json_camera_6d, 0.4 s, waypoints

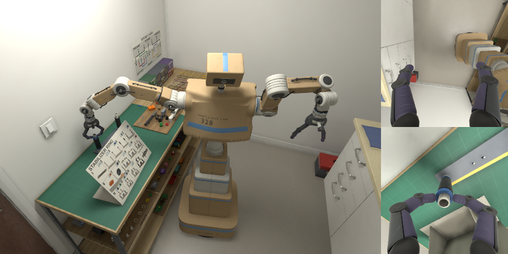R -632 68 1497, -6 78 63, 82 -32 47, 29, tips 0 -24 129, 0 22 130. L 597 56 1148, -1 76 65, -99 -9 9, 126, tips 0 75 146, 0 -74 147. Base. Camera 1164, 1 -76 -65
{"right": {"position": [-0.632, 0.068, 1.497], "rotation": [-0.566, -0.543, 0.620, 0.822, -0.321, 0.469], "gripper": 0.029, "thumb": [0.000, -0.024, 0.129], "index": [0.000, 0.022, 0.130]}, "left": {"position": [0.597, 0.056, 1.148], "rotation": [-0.130, 0.642, -0.755, -0.992, -0.090, 0.094], "gripper": 0.126, "thumb": [0.000, 0.075, 0.146], "index": [0.000, -0.074, 0.147]}, "base": [0.000, 0.000, 0.000]}

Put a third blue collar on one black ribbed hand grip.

{"right": {"position": [-0.632, 0.072, 1.501], "rotation": [-0.572, -0.539, 0.619, 0.818, -0.319, 0.478], "gripper": 0.029, "thumb": [0.000, -0.025, 0.129], "index": [0.000, 0.023, 0.130]}, "left": {"position": [0.597, 0.056, 1.148], "rotation": [-0.129, 0.642, -0.755, -0.992, -0.091, 0.092], "gripper": 0.126, "thumb": [0.000, 0.075, 0.146], "index": [0.000, -0.074, 0.147]}, "base": [0.000, 0.000, 0.000]}
